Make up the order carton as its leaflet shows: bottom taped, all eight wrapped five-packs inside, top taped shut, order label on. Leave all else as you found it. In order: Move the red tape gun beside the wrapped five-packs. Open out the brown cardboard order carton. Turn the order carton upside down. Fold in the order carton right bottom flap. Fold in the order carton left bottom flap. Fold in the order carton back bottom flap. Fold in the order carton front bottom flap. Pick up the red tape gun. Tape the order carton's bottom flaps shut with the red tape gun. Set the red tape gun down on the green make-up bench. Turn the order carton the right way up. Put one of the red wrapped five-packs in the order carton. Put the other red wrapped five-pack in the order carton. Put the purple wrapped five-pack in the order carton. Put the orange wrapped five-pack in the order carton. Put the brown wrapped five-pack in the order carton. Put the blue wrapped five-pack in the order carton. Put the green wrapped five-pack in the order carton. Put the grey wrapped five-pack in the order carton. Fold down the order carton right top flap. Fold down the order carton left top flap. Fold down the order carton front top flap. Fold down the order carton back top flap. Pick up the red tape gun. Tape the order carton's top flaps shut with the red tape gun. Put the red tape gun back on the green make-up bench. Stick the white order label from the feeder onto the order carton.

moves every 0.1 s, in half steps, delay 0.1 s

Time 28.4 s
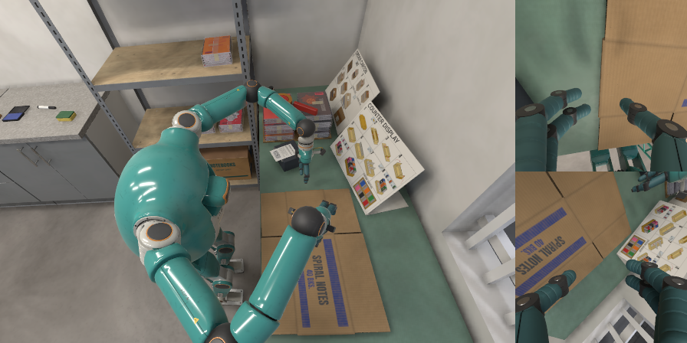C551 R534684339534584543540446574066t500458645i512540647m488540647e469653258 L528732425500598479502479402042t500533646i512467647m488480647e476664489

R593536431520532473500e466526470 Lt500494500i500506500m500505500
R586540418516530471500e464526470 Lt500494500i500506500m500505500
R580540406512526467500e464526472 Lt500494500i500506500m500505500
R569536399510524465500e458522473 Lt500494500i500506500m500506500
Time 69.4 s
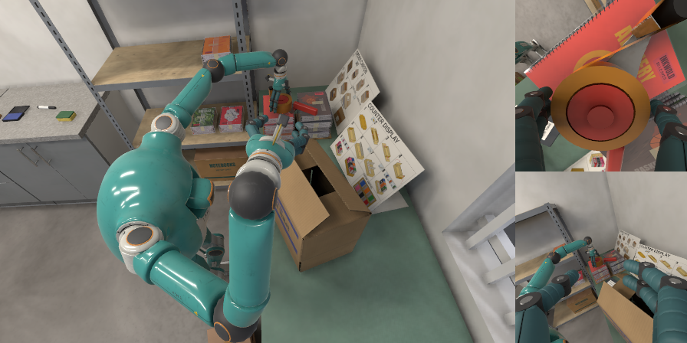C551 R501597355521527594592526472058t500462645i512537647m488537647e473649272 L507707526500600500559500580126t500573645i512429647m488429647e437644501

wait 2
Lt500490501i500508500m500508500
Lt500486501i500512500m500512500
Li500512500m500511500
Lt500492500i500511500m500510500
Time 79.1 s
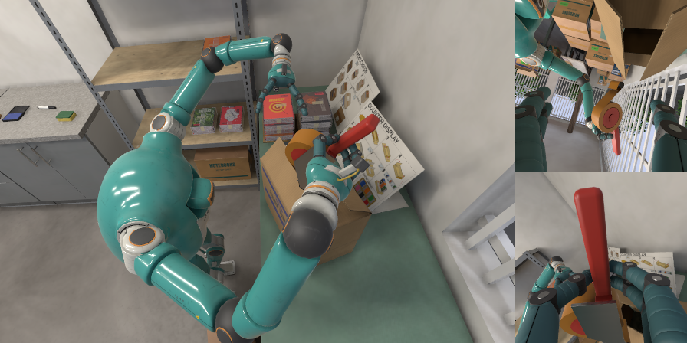C551 R533601339542516589569558457016t500484645i512516646m488517647e473655270 L505632414497545411597523509126t500576646i512426647m488426647e441627492

R557516405518526528500 L506532504536480494500
R555520407518526530500 L506536504536478494500
R553522411518526528500 L504534504536480494500
R539516432514520522500 L502526504528484496500
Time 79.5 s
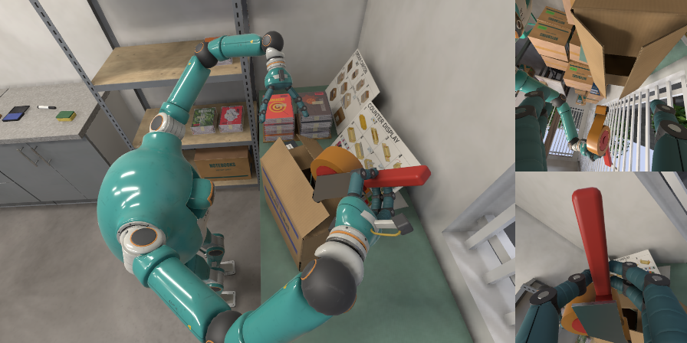C551 R546605318555515582547575455016t500484645i512516646m488517647e469656264 L507640415513566426595513528126t500576646i512426647m488426647e436622492

R527512454510514514500i500481493m500478491 L502518502518490498500
R514504480504506508500 L502508502508496498500
R504500496502502504500
hold
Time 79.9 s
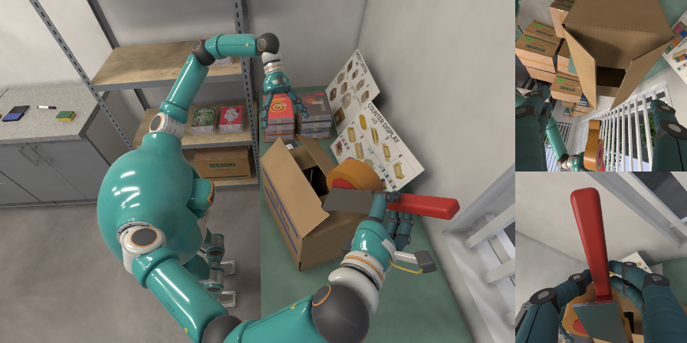C551 R551608310560516578537581455016t500484645i512516646m488517647e467655262 L507643416518574435593508535126t500576646i512426647m488426647e435619490

L498500500
R498500498 Lt500495500i500504500m500504500
R502510490506502504500 L500504498t500488500i500512500m500512500
R506522480512506508500 L502508494
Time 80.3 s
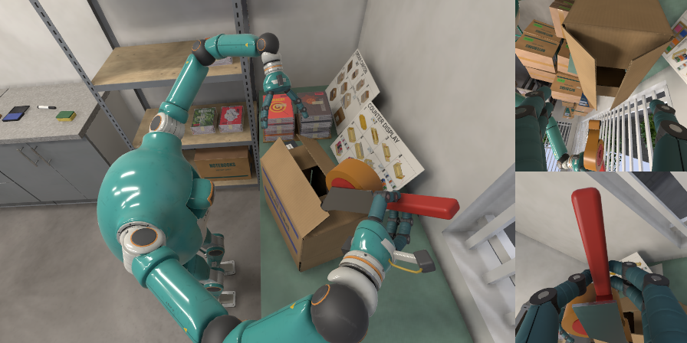C551 R551608309561516578537582455016t500484645i512516647m488517647e467656262 L507643416518574435593508535126t500573646i512429647m488428647e435619491

R512540464518510512500 L504512490t500490499i500510499m500510499
R515556450524512514500 L506516488500498500500t500493499i500510499m500509499
R517566442528514516500 L506518486t500494500i500509500m500510500
R517566442528514516500 L506518484t500494500i500505500m500504500
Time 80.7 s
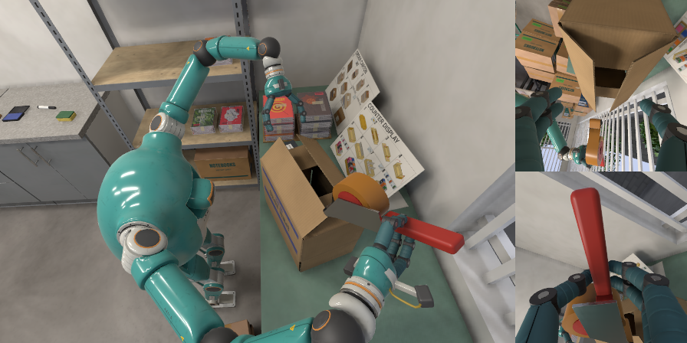C551 R554618301566510575526590465016t500484645i512516647m488517647e463663258 L508646414519574436593508536100t500560645i512443646m488442647e436619490

R517566442528514516500e476556484 L506520486t500497500i500501500m500501500
R519566442528514516500 L506520486t500497501i500507500m500505500
R519568442528514516500 L506520486t500501500i500502500m500502500
R519568442528514518500 L508520486t500498500i500501500m500500499
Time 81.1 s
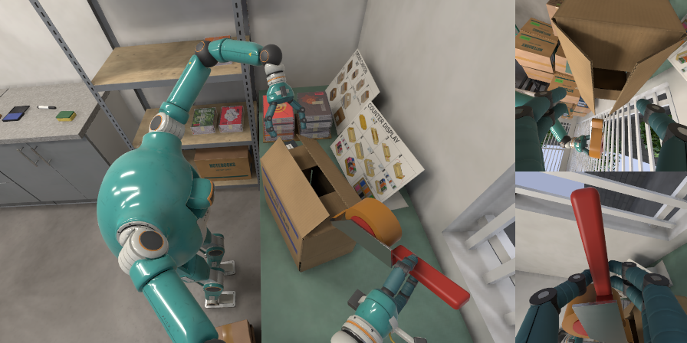C551 R559635286574503568511598484016t500484645i512516647m488517647e456678253 L510651410519574436593508536090t500556646i512449647m488448647e438620489

R517568444528516518500 L508520488t500488500i500507500m500508500
R515570448526516516500 L508520490t500497500i500499500m500499500
R508580468524510514500 L508524492m500499500
R502586488524504510500 L510524494500498500500
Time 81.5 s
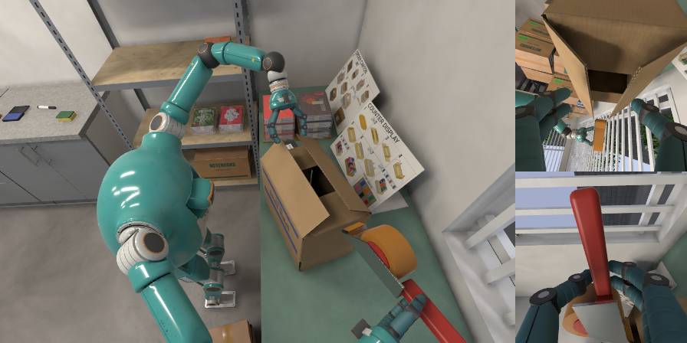C551 R562651275580500560499600502016t500484645i512516647m488517647e451687251 L512656407519574436593508536084t500551646i512450647m488449647e440621488

R496590500522502508500 L510526496
R492592506520500508500 L510526496
R492592508520500508500 L510528498
R492590510520500508500e478566524 L508532500
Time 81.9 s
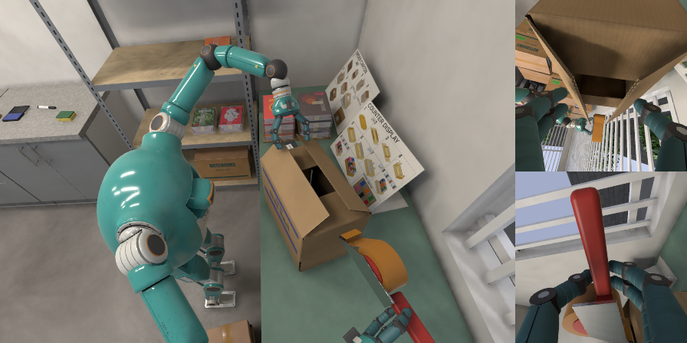C551 R561669275581496559494599514016t500484645i512516647m488518647e447698253 L514661407519574436593508537088t500553646i512448647m488448647e442622488

R490590516514500506500 L506552500e510512500
R490584524 L506574500e510516502
R492558522 L502570500e508520506
R494534518 L500554502t500501499
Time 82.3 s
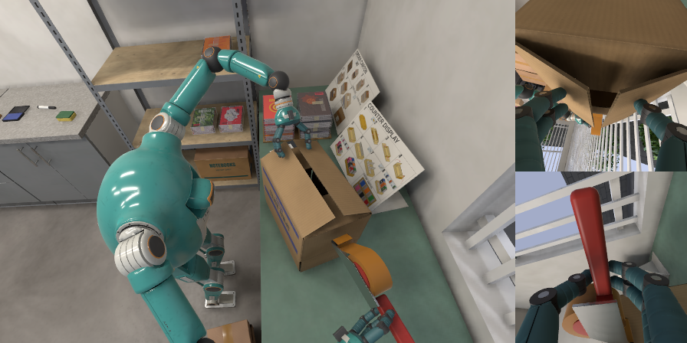C551 R559687279581494559491597522016t500484645i512516647m488518647e442711258 L515672406520574436593507537089t500553646i512447646m488448647e444625488

R496514512 L500538502
R498504508 L500526502
L500520502
R500498502 Lt500503500
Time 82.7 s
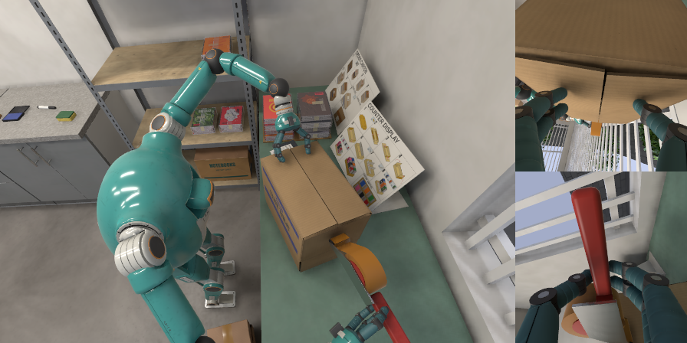C551 R558691281581494559491597521016t500484645i512516647m488518647e440714259 L515676406520574435593507537087t500551645i512448646m488448647e445627489

Lt500504500i500500501
hold
Lt500504500i500499501
Lt500505500
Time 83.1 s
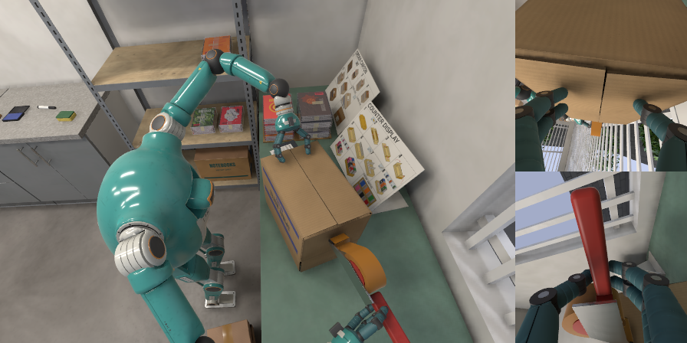C551 R558691281581494559491597521016t500484645i512516647m488518647e440714259 L515677406520574435593507536086t500552645i512449647m488448647e445628489

R502496500
hold
R502496502 Lt500505500i500498500
hold
Li500497500
R502498500 Lt500505500
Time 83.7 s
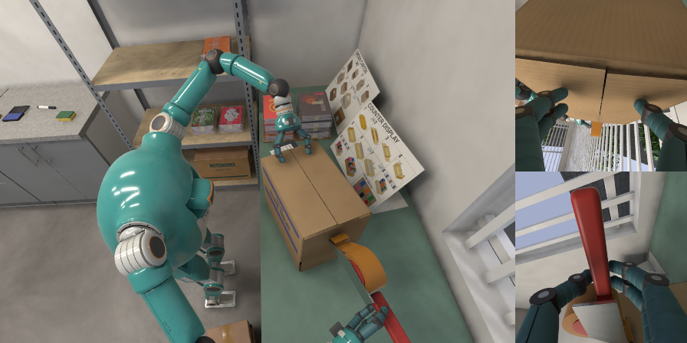C551 R558690281581494559491597521016t500484645i512516647m488518647e440714259 L515677406520574435593507537088t500553645i512449647m488448647e445628489

R500498502
R498498506
R496498510 Li500497500
R496498512 Lt500503500i500496500
R496498512
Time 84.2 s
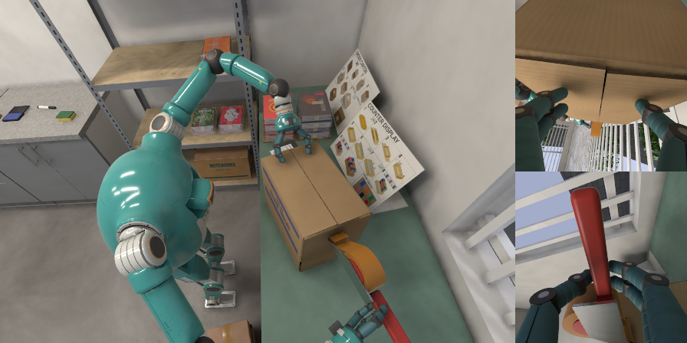C551 R557690283581494559491597521016t500484645i512516647m488518647e439715259 L515677406520574435593507537089t500554646i512449647m488448647e445627489

R496500510
R496500512
R498498510 Lt500502500
R500498508
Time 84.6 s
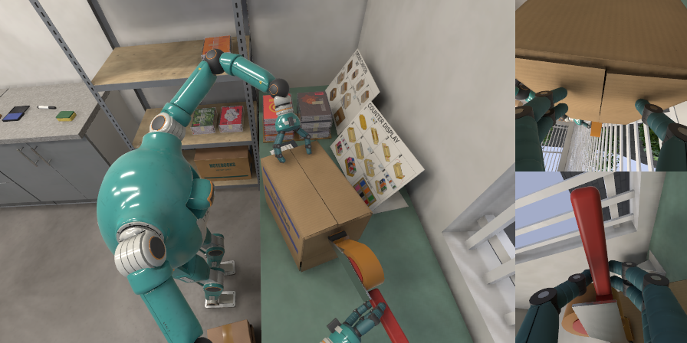C551 R557690283581494558492597521016t500484645i512516647m488518647e438715259 L515677406520574436593507537090t500555646i512448646m488448647e445627489

hold
Lt500501500
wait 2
R500490508 Lt500500501
R500476508 Lt500500501i500497501
R500466508 Lt500499500
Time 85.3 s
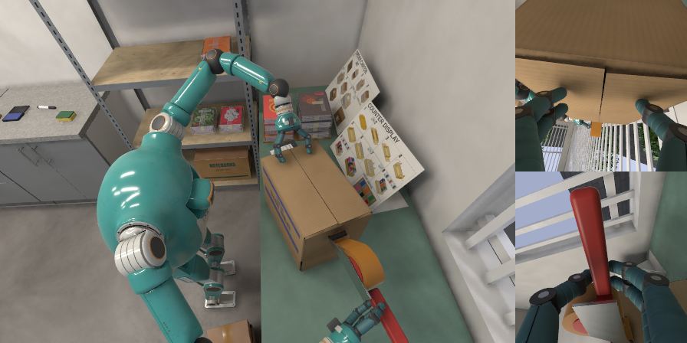C551 R557690284581494558491597521016t500484645i512516647m488518647e439715259 L515677406520574436593507537090t500555646i512447646m488448647e445627489

R498464508
R498462508
R498462506
R500462506 Li500499500
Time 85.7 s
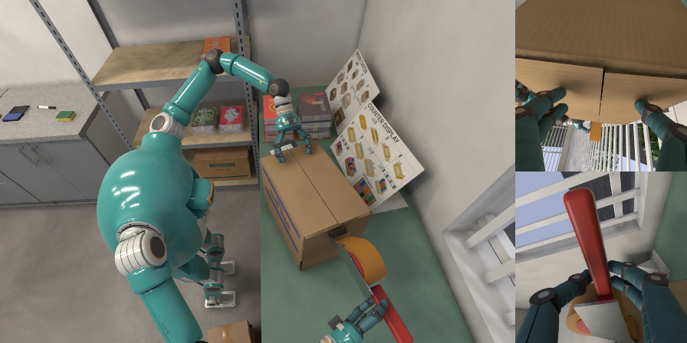C551 R557683284581495558492597521016t500483645i512515646m488518647e439711256 L515677407520574436593507537090t500554646i512446647m488448647e445627489

R500462508
R498470508
R498484506
Li500500499
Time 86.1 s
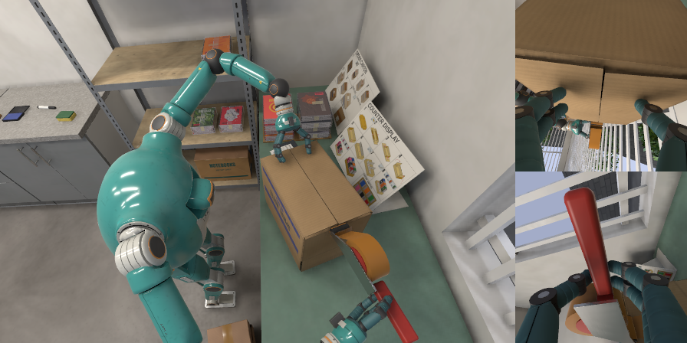C551 R557676285581495559491597521016t500484645i512515647m488518647e440707254 L515677406520574436593507537090t500554645i512446647m488448647e445627489

hold
hold
R504484496496502502500
R506468494488502502500 Li500501500
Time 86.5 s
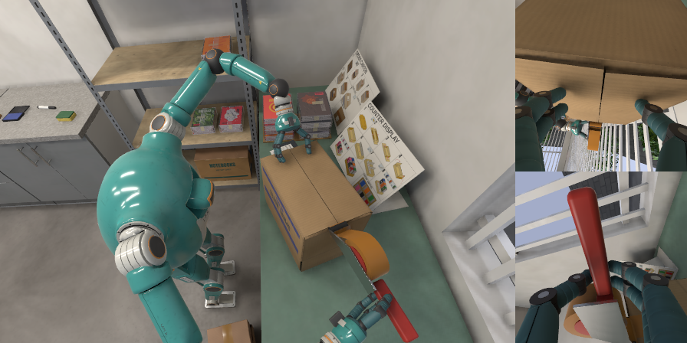C551 R557675285581494559491597521016t500484645i512515647m488518647e440707254 L515677406520574436593507537090t500554645i512446646m488448647e445627489

R506442496476502500500 Lt500499500i500501501
R504428502468502498500
R498416512466502492500 Li500502501
R494416522466500488500
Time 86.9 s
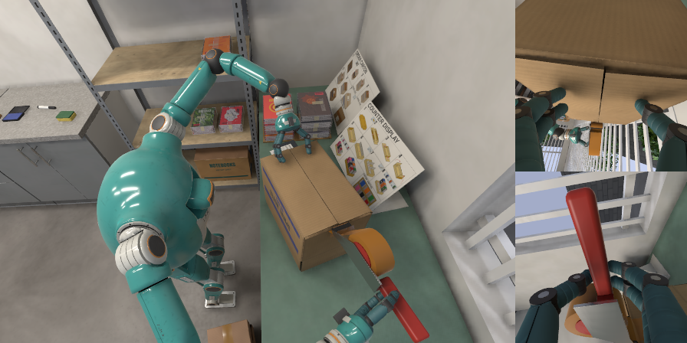C551 R558665284582504557492600504016t500484645i512515647m488518647e443695249 L515677406520574436593507537090t500554645i512446646m488448647e444627489

R492418528466500486500
R490420534466500486500
R485430548464500486500e512444496 Li500503501
R479440560464500486500
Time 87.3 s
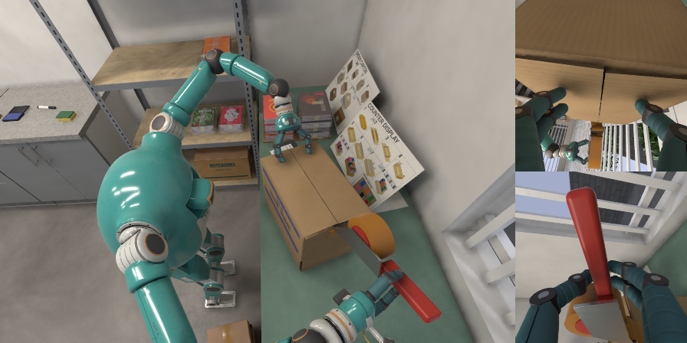C551 R556648290583512555502597476016t500484645i512515647m488518647e445680245 L515677406520574436593507537090t500554645i512447646m488448647e445627489

R477446564466500486500 Lt500498501
R477448564468500486500
R479466560470500488500 Li500503501
R483488554472500488500
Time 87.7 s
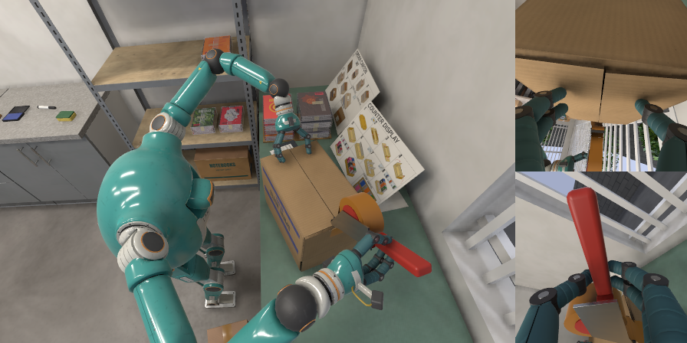C551 R551636303584518550512586450016t500484645i512515647m488518647e448668246 L515677406520574436593507537090t500554646i512447647m488448647e445627489

R490506540474498488500
R498512526474498488500 Li500504500
R502510516476500492500 Lt500498500
R500506510482500494500 L498508500
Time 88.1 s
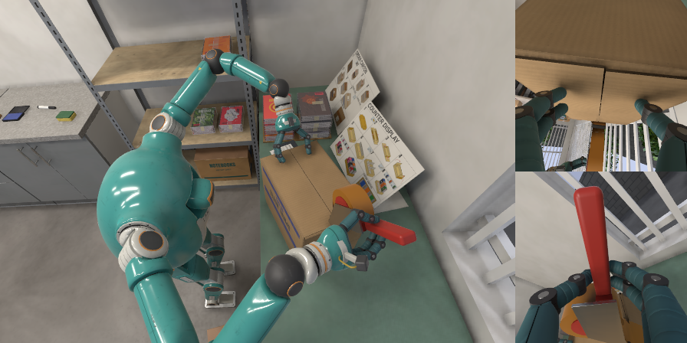C551 R549635312586520547519572433016t500484645i512516647m488517647e450665247 L515677406520574436593507537090t500554646i512447647m488448647e445628489

R500504506i500479490
Lt500497500
R502504500498500500500
hold
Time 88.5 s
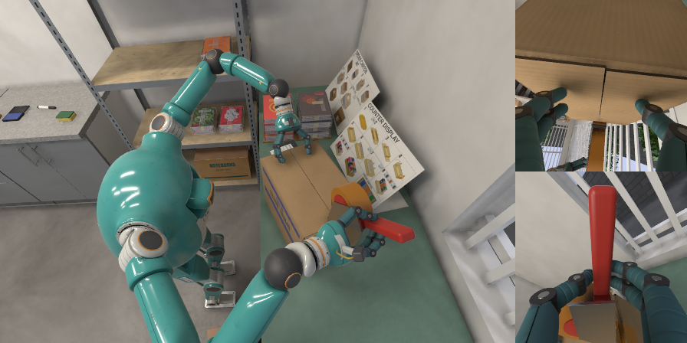C551 R549636313587522545521566428016t500484645i512517647m488516647e450664247 L515677406520574436593507537089t500554645i512447646m488448647e445627489

L500500500500500500500t500497500i500504501
hold
Lt500497500
Lt500499500
Lt500502500i500502500
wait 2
Li500501500
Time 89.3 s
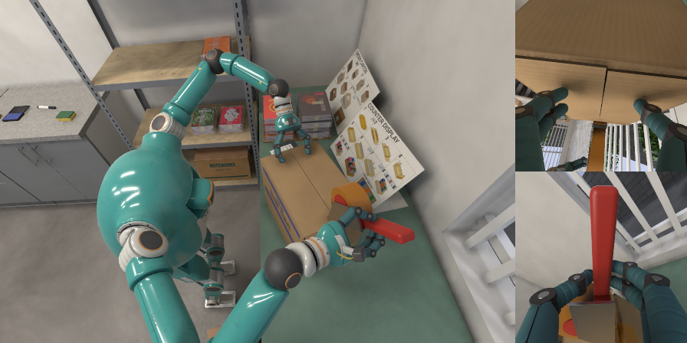C551 R549636313587522545521566428016t500484645i512517647m488516647e450664247 L515677406520574436593508537088t500553645i512449647m488448647e445627489

hold
R496500506494498498500 Lt500509500i500491500m500491500
R488500518490496496500 Lt500517500i500480499m500483500
R478500538490496496500 Lt500518501i500477499m500484501
R473500562490498496500 Li500487500
R471500576492498498500 Li500493500m500493500
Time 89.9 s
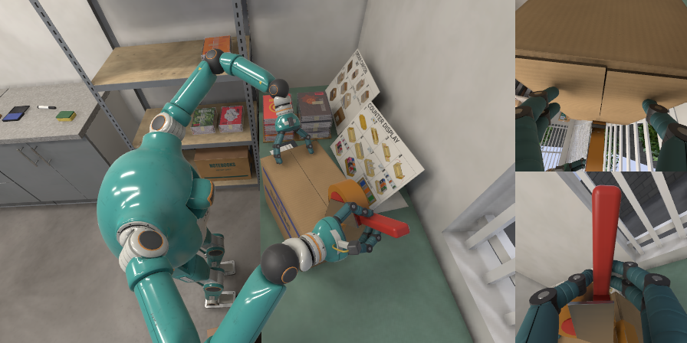C551 R546635317586522546524563426016t500484645i512517647m488516647e451664247 L515677406520574436593507537118t500568646i512433647m488433647e445627489

R469502582492498498500 Lt500505499
R469502584492500498500 Li500499500
R469500584492500498500 Lt500503499
R469500584492500498500 Lt500500499
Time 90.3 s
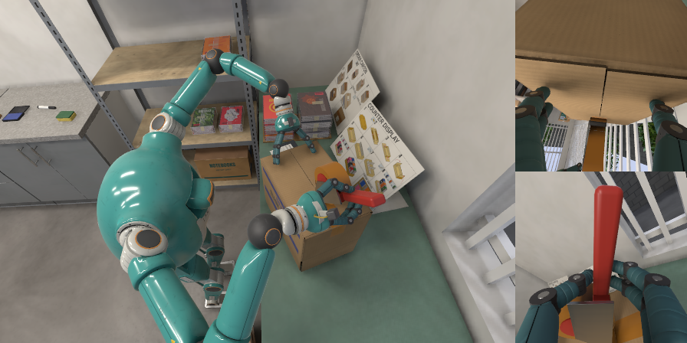C551 R540635334586522545525559423016t500484644i512518647m488516647e459663253 L515677406520574436593507537126t500575646i512426647m488426647e445627489

R469500584490500498500t500523489i500477489m500480491 Lt500499500
R467500584490498496500 L500500502
R467500584490498496500 L502500504
R469500584488500496500 L506494510498502502500
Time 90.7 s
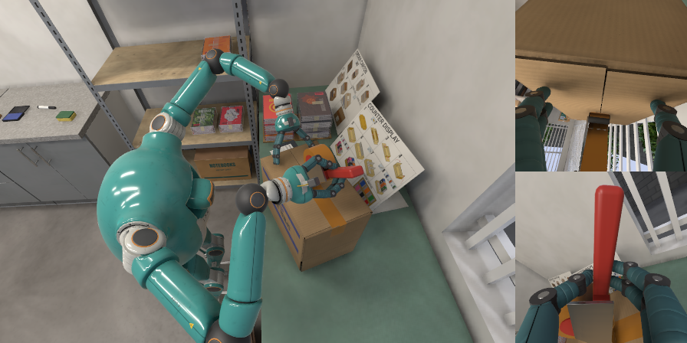C551 R533633351587522544526555421016t500484645i512518647m488516646e469661264 L515677406520574436593507537126t500575645i512426647m488426647e445627489

R469498584486500496500 L510482516496502500500
R475498570488500496500 L530482524492500496500
R483500546490500498500 L554488531488500494500
R490504528 L572496535486500490500
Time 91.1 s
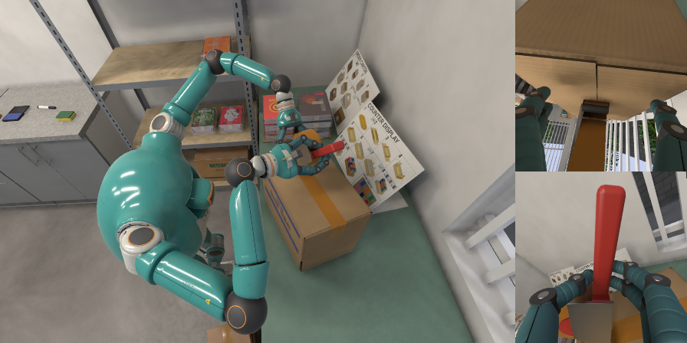C551 R526632368588523543527549417016t500484645i512518647m488516646e478656278 L518674410520572433593508536126t500575645i512426647m488426647e445629490

R494504522494498500500 L578500535486500488500
R494504522494498498500 L578502535486498488500
R492504522494500498500 L578500537486498490500
R490504524 L576504535486498490500
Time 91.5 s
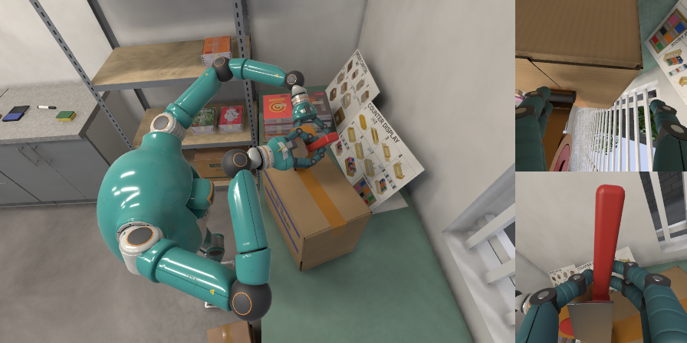C551 R525631373588523542528547416016t500484645i512518647m488516646e480654283 L534674417525563426593504536126t500575645i512426647m488426647e451637488

R490504526494500500500 L574508533488500488500
R490506532492500498500 L554518525492500492500
R486504538 L526530512496498496500
R488504534494498500500 L508532504
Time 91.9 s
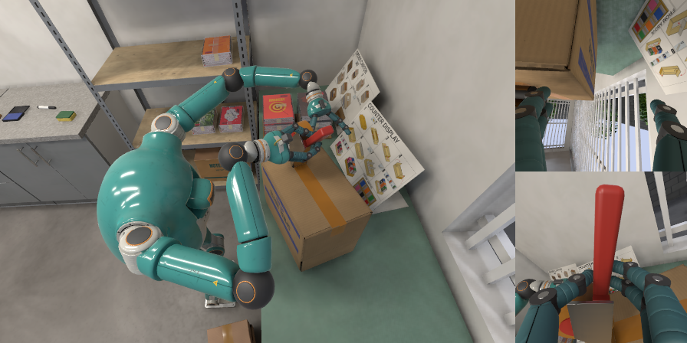C551 R523631378588523541528545415016t500484645i512518647m488516646e482652288 L549676424529555421594501535126t500575645i512426647m488426647e459646483

R490506526494498500500 L500526502
R496508514 L500528500
R500508508496500500500
Li500504502
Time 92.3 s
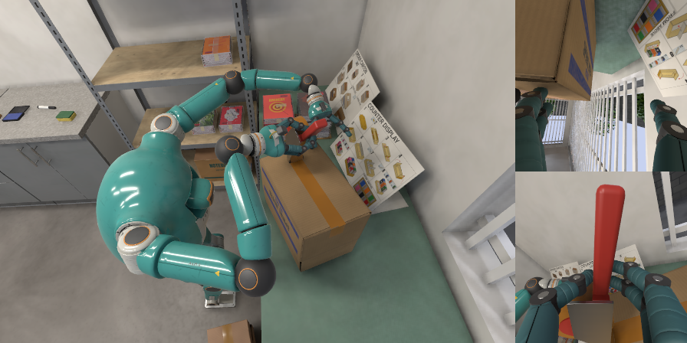C551 R520631383588523542529544415016t500484645i512518647m488516646e483650293 L550678424530552420593503537126t500575645i512423645m488426647e459648483

Li500506502
Li500507503
R498504510 Li500508503
R494504524 Li500509504
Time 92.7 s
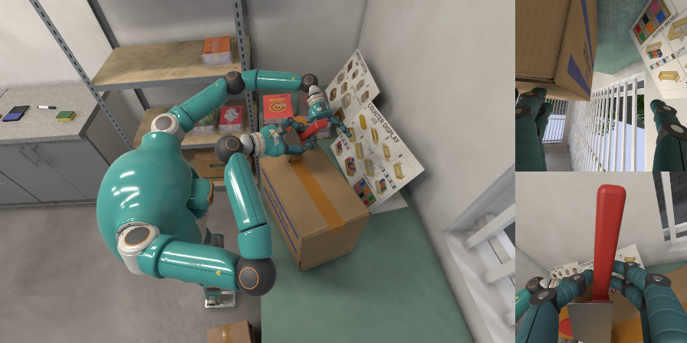C551 R520631384588523541528544415016t500484645i512518647m488516646e483650294 L550678424529552420593505537126t500575645i512422645m488426647e460648482

R485502544
R475498566496498498500 Li500510504
R469492578 Li500511504
R467486582498500500500 Li500512504
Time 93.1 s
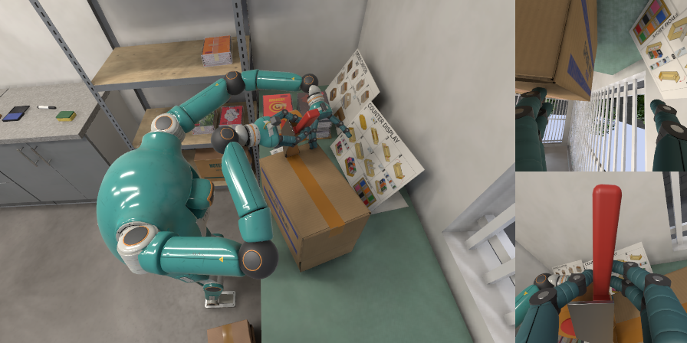C551 R516630394588523542529543415016t500484645i512517647m488516646e485648302 L550678424529552420593505536126t500575645i512422645m488426647e460648482

R467478582492500498500e493448584
R467472580480500492500e477420576 Li500512505
R469474578472500488500e469420576 Li500513505
R467484580468500486500e463430582
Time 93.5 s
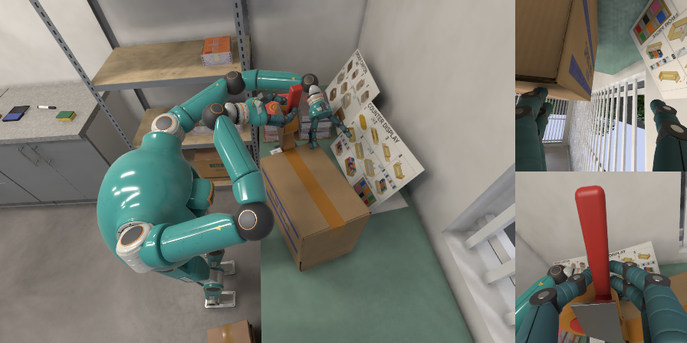C551 R509625411589524539530533410016t500483645i512516646m488517647e483636319 L550678424529553420593505536126t500575645i512424646m488426647e460648483

R469502582466500486500e455434587 Li500513504
R471502582464502484500e451444587
R471508580464502486500e449462593
R471516580464502486500e449480593 Li500512504
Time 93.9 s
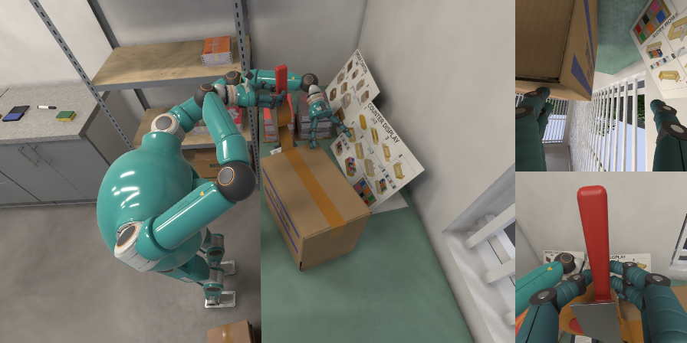C551 R502625429592524531531504405016t500483645i512516646m488517647e474622338 L550678424529552420593504536126t500575645i512426646m488426647e460648483

R475526576464502486500
R479540572464502486500
R485558558466502488500
R490570538468500488500
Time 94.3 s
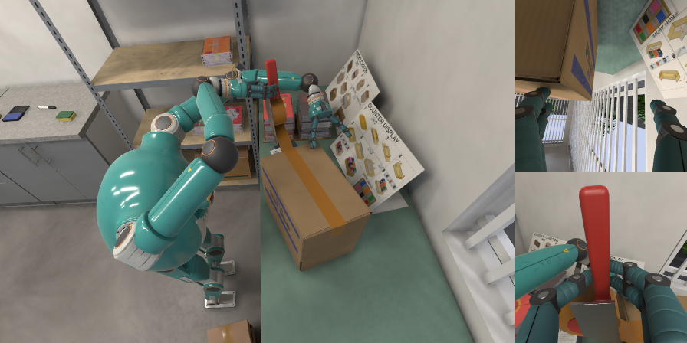C551 R496633445595522523528475407016t500483645i512516646m488516646e463620357 L550678424529552420593504536126t500575645i512426646m488426647e460648482

R498558518466500486500
R504530504460500486500
R504508496456500485500
R506502492456500485500
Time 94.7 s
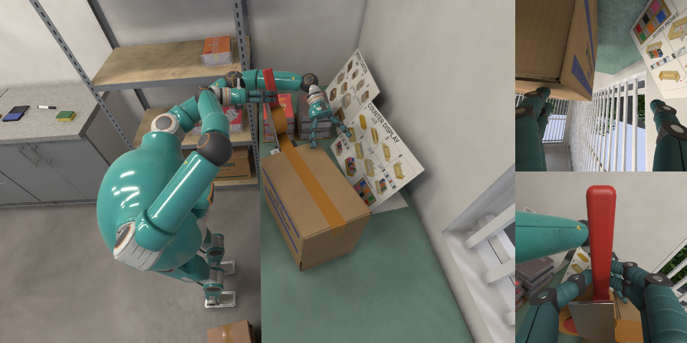C551 R495643448597518517524447418016t500483645i512517646m488515646e458623366 L550678424528552420593505536126t500575645i512426646m488426647e460648482

R506502492462500488500m500482492
R508502492472500490500
R508502494482502494500i500474488m500485493
R506500494
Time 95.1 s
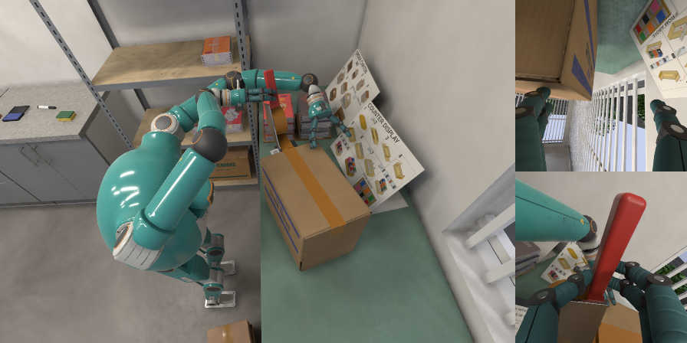C551 R496643447598514514519429432017t500482645i512520647m488513646e455621367 L550678424529552420593504536126t500575645i512426647m488426647e460648482

hold
R506500494494500498500
R506500494
Rm500487494
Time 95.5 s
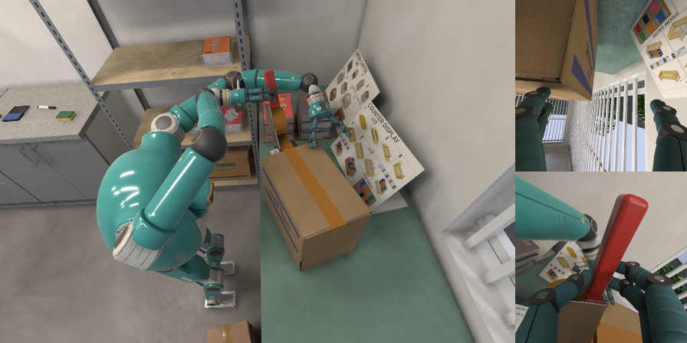C551 R496643447598514513519428433018t500482645i512520647m488513646e455621367 L550678424529552420593504536126t500575645i512426647m488426647e460648482

R508504490496502500500
R510510482498502502500 L504526500
R510518478498502502500 Li500511504
R510524480
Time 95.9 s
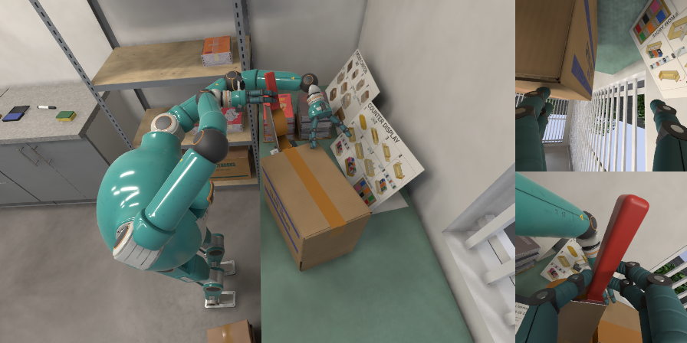C551 R496644446598515513520430432018t500482645i512520647m488513646e456621366 L550678424529552420593505536126t500575645i512426646m488426647e460648482

R510520486496502500500
L502526500
hold
R506500494 Li500512504
hold
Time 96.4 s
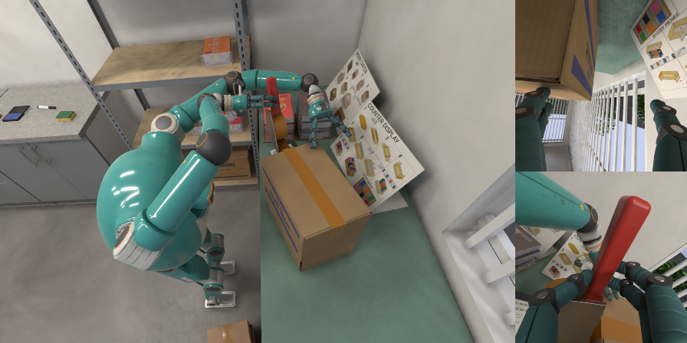C551 R496648444598517513521431431018t500482645i512521648m488513646e458622365 L550678424529552420593505536126t500575645i512426647m488426647e460648482

R508500490498500500500
R508498486506500502500e502486488
R508496478520498506500i500472487m500488495e510480474
R508496472534496512500
R510496468544496515500
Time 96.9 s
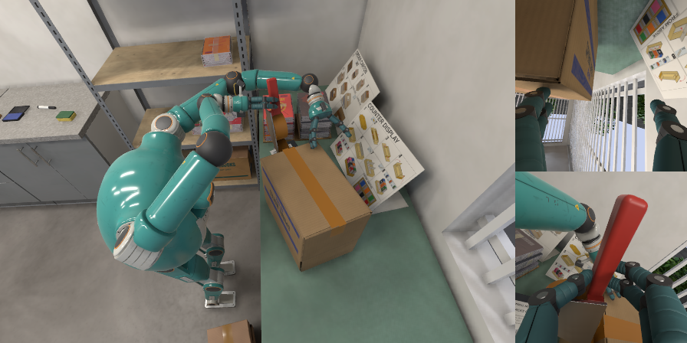C551 R497647442597518516523439425018t500482645i512520647m488513646e459620362 L550678424528552420593505536126t500575645i512426647m488426647e460648482

R512494468548496517500
R512494464550496517500
R511496460550498517500i500476489m500486494
R515496456550498517500
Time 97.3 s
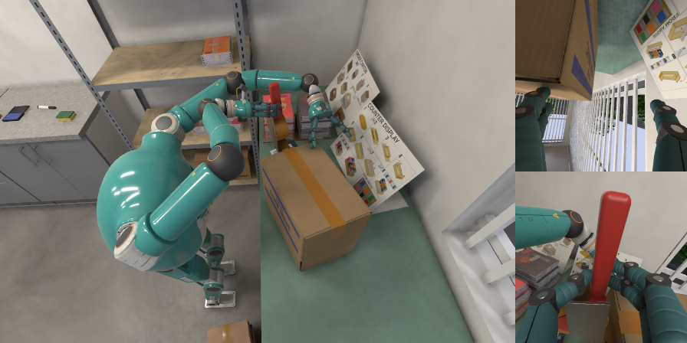C551 R499647435594523526532472409017t500482645i512517646m488514646e468622350 L550678424528552420593505536126t500575645i512426647m488426647e460648482

R519494456550500519500
R514472470538498516500 L498498506506502492500
R502440492520494508500 L490458514502506494500e490474504
R492416494506486502500 L474424532494510496500
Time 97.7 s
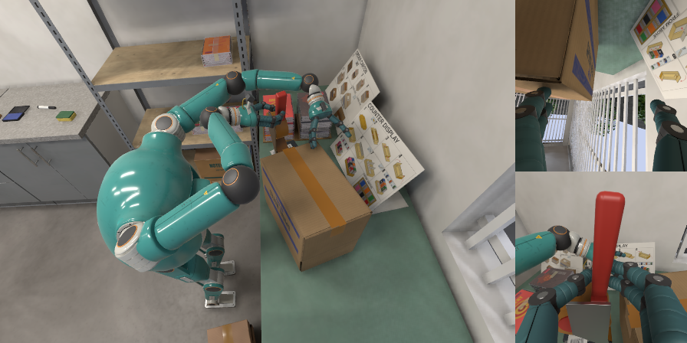C551 R501644427590524535534509406016t500482645i512516646m488514646e476626337 L549678424527553420593505535126t500575645i512429648m488426647e460648483

R486410480502478500500 L455416549484518502500i500496499
R492422460502470502500 L441434551478524508500i500491497
R501438446504464504500 L434444537474528510500i500490497
R511454438506458506500t500526487i500478490e521538378 L426448521472528510500i500493497
